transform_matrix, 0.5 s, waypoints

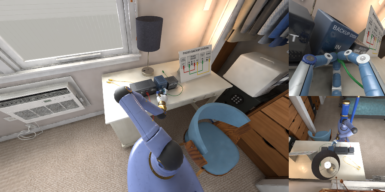R 531 -228 48, 87 -49 -2, -49 -87 0, 2, tips 0 -7 142, 9 4 143, -9 5 143. Base. Camera 13 126 655, 63 -22 -75, -33 -95 0
matrix: 0.017 -0.490 0.872 0.531 -0.015 -0.872 -0.489 -0.228 1.000 -0.005 -0.022 0.048; gripper: 0.002; thumb: 0.000 -0.007 0.142; index: 0.009 0.004 0.143; middle: -0.009 0.005 0.143
base: 0.000 0.000 0.000

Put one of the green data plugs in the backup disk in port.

matrix: 0.011 -0.487 0.874 0.537 -0.016 -0.874 -0.486 -0.228 1.000 -0.009 -0.018 0.047; gripper: 0.001; thumb: 0.000 -0.006 0.141; index: -0.009 0.001 0.133; middle: 0.011 0.001 0.131
